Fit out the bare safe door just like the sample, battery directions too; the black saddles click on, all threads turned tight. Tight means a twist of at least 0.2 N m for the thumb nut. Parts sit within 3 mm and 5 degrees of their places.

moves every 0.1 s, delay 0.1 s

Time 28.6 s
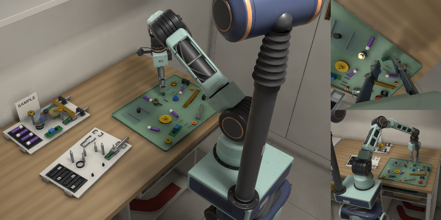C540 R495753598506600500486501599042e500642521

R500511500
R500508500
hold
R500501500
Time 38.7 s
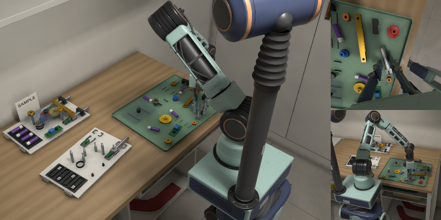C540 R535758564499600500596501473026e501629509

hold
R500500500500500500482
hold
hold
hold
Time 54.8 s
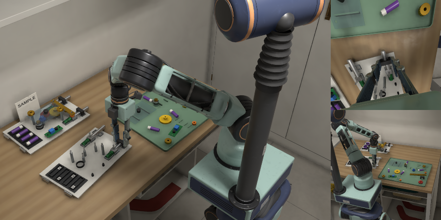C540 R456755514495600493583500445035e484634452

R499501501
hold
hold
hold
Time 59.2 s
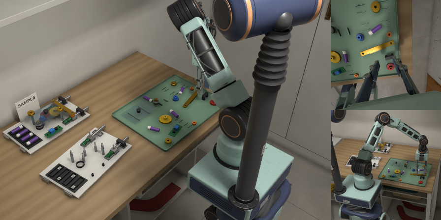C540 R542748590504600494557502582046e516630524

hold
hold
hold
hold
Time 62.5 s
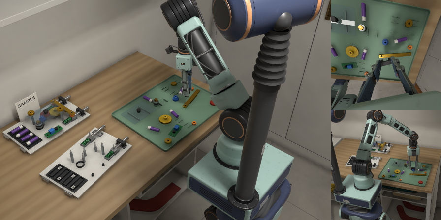C540 R515743577506600498524500597035e509621507

R446497471500478500500e488493472
R447497472500478501500e488495473
R446497471500478500500e491496476
R446496471500478500500e492497479
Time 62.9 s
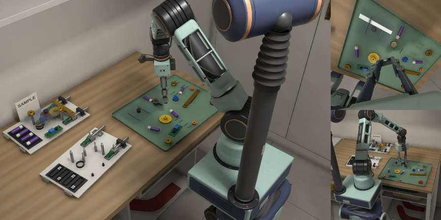C540 R492741563506600501490500599035e504618495

R447496472500478501500e491499481
R445496472499477501500
R446496472500478500500
R446497472500478500500
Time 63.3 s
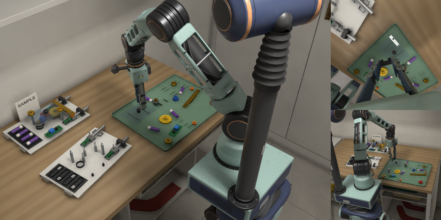C540 R468739550506600503457500590035e500619486

R447497472500478501500
R447497472500478501500e487508487
R445498471500478501500e484511487
R449506473500480500500e483515491
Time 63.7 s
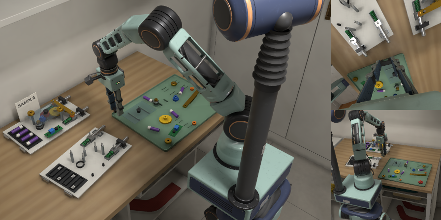C540 R444738537504600505429500570035e494622480

R457516478500483501500e482518496
R471521485500488501500
R487520493500494501500
R497515499
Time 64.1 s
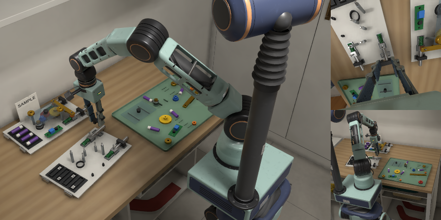C540 R431746530504600506417500555035e487630479

R501507501
hold
hold
hold
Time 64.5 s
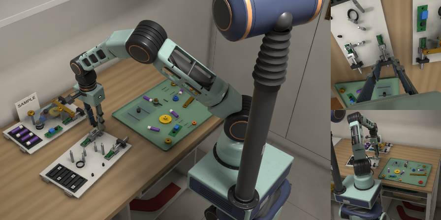C540 R431748530503600506417499556035e487630480

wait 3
R500501500
R500502499500501500500
R499503499
R499504499
R499504499
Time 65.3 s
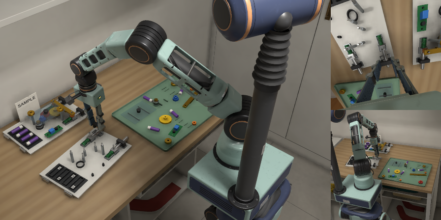C540 R431749530503600506417499556035e486631480

R500503499
R500504499500501500500
R500505499
R500505499
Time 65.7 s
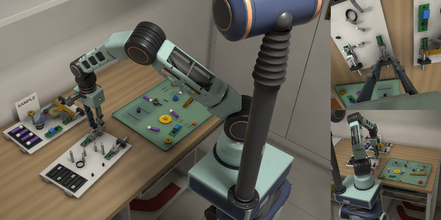C540 R431750530503600506418499557035e485632480

R500505500
R500505500
R500505500
R500505500
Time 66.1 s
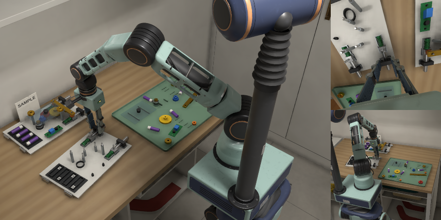C540 R431753529503600506418499557035e485633480

R500506500
R500506500
R500505500
R500507500
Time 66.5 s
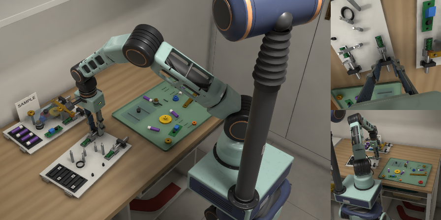C540 R431754529503600506418499557035e484634481

R500510500
R500512500
R500514500
R500517500499500499500
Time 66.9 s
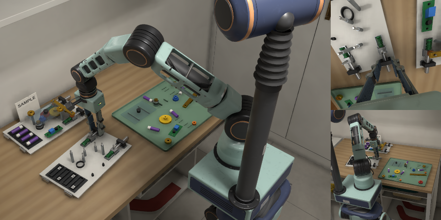C540 R431754529503600506418499557035e484634481

R500518500
R500520500
R500520500
R500519500
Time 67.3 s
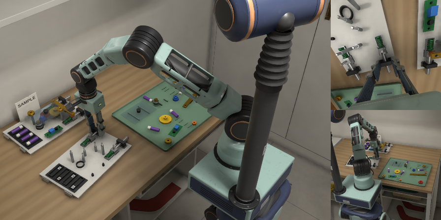C540 R431756529503600505418500557036e483635481

R500521500
R499502501
hold
hold
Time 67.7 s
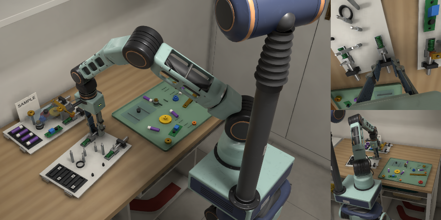C540 R431756529503600505418500557035e484635481

hold
hold
hold
R500500500
R500499500
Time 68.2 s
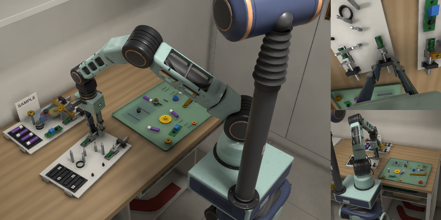C540 R431756529503600505418500557035e484635481

hold
hold
R500499500500500500510
R500499500500500500507
hold
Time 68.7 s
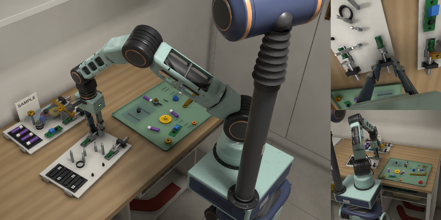C540 R431756529503600505418499557041e484634481

hold
R500495500
R500486500
R504476503499501501500
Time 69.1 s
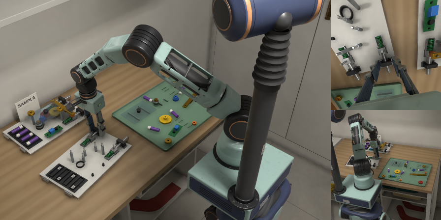C540 R431754529503600505418500557042e485633481

R509468507499503501500
R522471517499507500500
R537483529499512500500e517484508
R547494537499515501500e516487513
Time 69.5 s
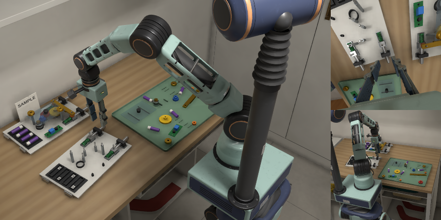C540 R437742535502600504422499563042e492625483

R551500539500517501500
R552503540500517501500
R551503540500517501500
R551503539499516500500
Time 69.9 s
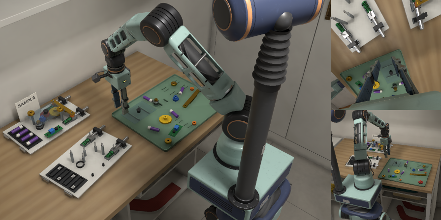C540 R460742553501600503441498581042e499621492

R550503538499516500500e510502522
R551503539500517500500e509504522
R550503539500517500500e511505524
R550503539500516500500e512506527
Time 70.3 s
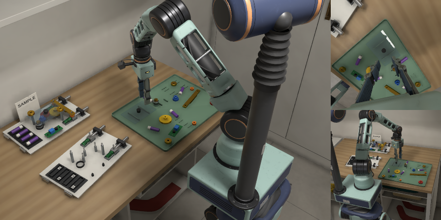C540 R482743570501600501464499593042e505622503

R550503539500516500500e513508528
R551503539500516501500e514511529
R551504539500516501500
R549504539500516500500
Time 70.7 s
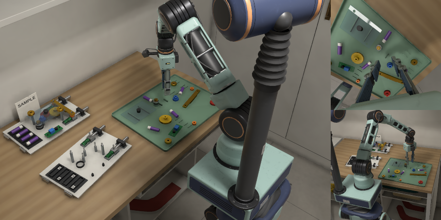C540 R505745588500600500488500599042e511627517

R550505539500517500500
R543506533500513500500
R531508523500506500500
R516507513e505511512
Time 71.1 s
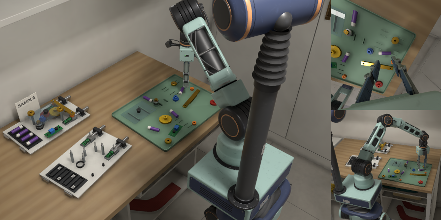C540 R525747604500600499509501600042e519634529

hold
R501501501
hold
R500500500500500500500
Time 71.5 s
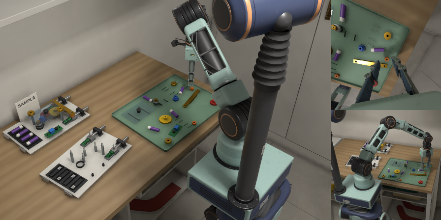C540 R527749606500600500509501600042e519636530

hold
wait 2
R500500500500500500486
hold
hold
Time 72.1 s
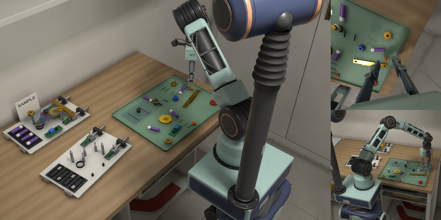C540 R527749606499600499509501600037e519636530

hold
R500505500
R501513501
R501518501
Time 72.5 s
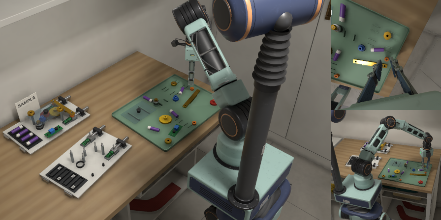C540 R527750606499600499509501600028e519637531

R500519500
R500516500
R500511500
R500506500
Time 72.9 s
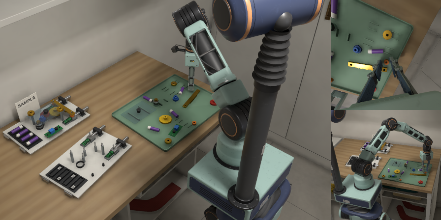C540 R528758606500600499509501600028e518641534

hold
hold
hold
R499500500500499500481
hold
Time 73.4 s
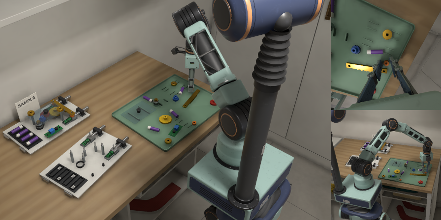C540 R528759606499600499509501600028e518641534

R500500500
hold
hold
hold
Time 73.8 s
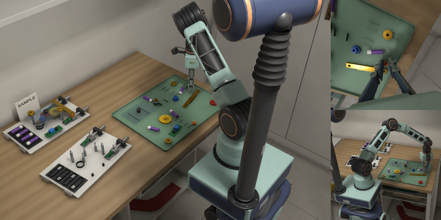C540 R527759606499600499508501600017e518641534

R500495500
R500486500
R494479492
R483474477
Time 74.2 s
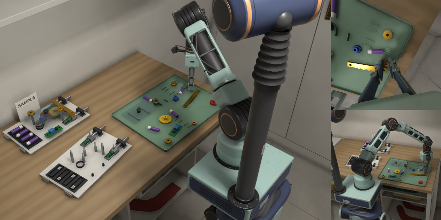C540 R527755606499600500508500600017e519637531

R472476465500500500500e484472467
R466482457e481473462
R463490453e484477462
R463493452e487479463
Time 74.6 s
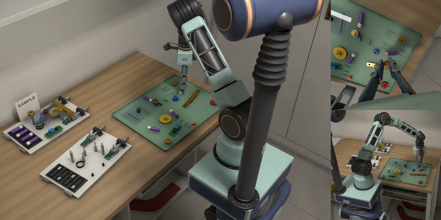C540 R515746590499600500508500600017e512625515

R463494452e489482464
R463494453e491484464
R463494452e492485463
R463493452e494486464
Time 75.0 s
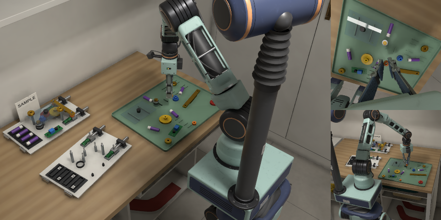C540 R498743568499600500508500600017e508617498

R462494453e496488465
R462494452e497490466
R463494452e498491467
R463493453500501501500e499493468
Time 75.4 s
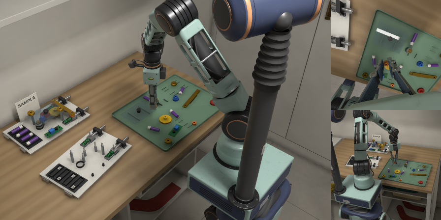C540 R482740547500600500508500600017e506612483

R462493453
R463494453
R462495452
R463496453
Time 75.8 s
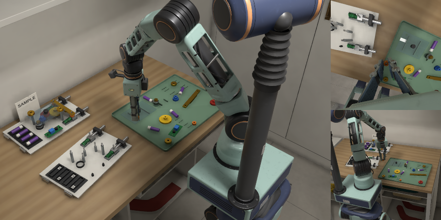C540 R466737525499600500509500600017e506611470

R465501455e492505476
R467510459
R476517470
R489519487
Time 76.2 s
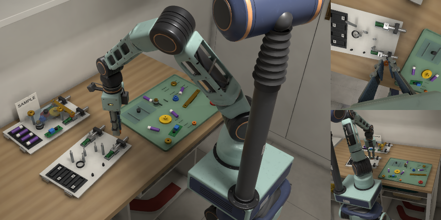C540 R451739506500600500509500600017e501614461

R498515497
hold
hold
hold
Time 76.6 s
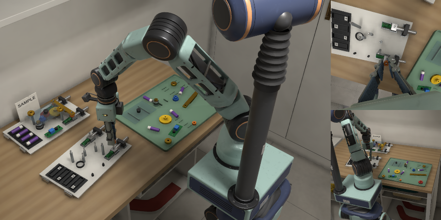C540 R449744504499600499509501600017e499616461

hold
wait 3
R500501501
R499503501
R498504500
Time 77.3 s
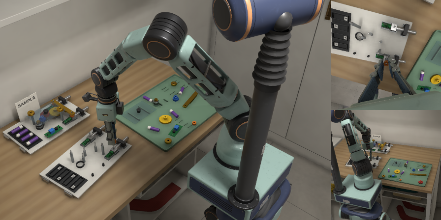C540 R449745505499600499509501600017e499616462

R499504500500500499500
R499503501
R498503501
R499504500
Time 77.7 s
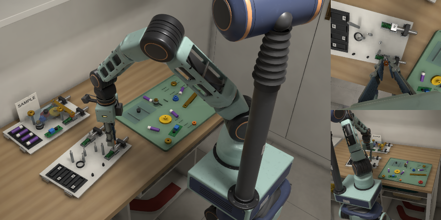C540 R449746505500600499509501600017e497617462

R500505500
R500505500
R500505500
R500505500
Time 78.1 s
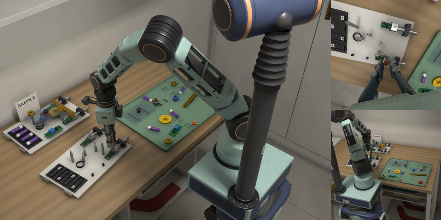C540 R449749505500600499509501600017e496618462

R500505500
R500505500
R500505500
R500505500
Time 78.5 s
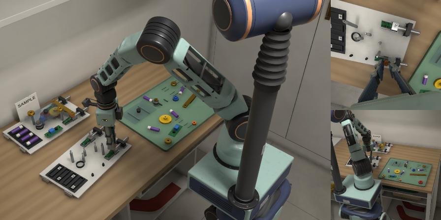C540 R449751505500600499509501600017e495619463

R500505500
R500505500
R500505500
R500504500
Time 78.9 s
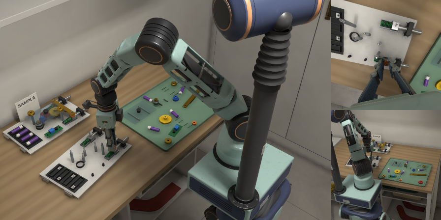C540 R449753505500600499509501600017e494620463

hold
hold
R500500500
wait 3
R500500500500500500511
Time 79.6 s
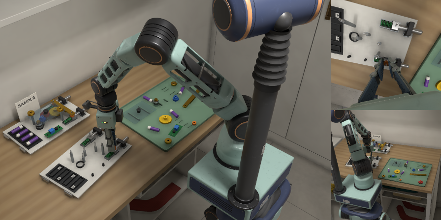C540 R449753505500600499509501600017e494620463

hold
hold
hold
R500497500
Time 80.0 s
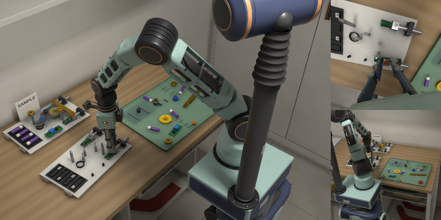C540 R449753505500600499509501600028e494620463

R500489500
R500479500
R501470500
R510468506500502500500
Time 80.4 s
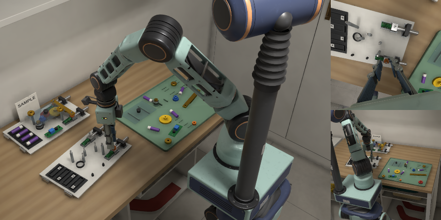C540 R449745505500600500509501600028e499616462

R530476516500506500500
R548488526500510500500
R555498529499512500500e519487512
R557504529499512499500e514491514
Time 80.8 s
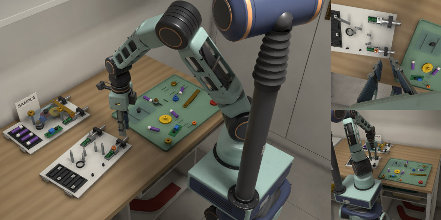C540 R467738515499600499522501597028e509608466

R555507529500511499500e512494517
R556508529500511499500
R557508529500512499500
R555507529500512499500
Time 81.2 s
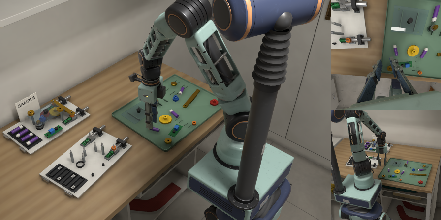C540 R492741528499600499539502592028e515606475

R555507529501512499500
R555507529501511499500e504503523
R556509529500512499500
R549510526500510499500
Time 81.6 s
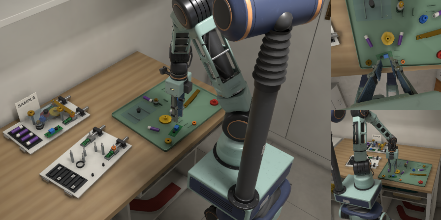C540 R516745541499600499555502583028e518607487

R536511519500507499500
R522509511501505499500
R508505505
hold
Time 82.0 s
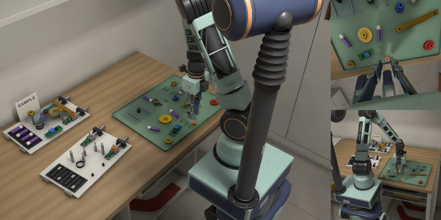C540 R527748547499600499562501578028e519609495

hold
hold
hold
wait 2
R502508500
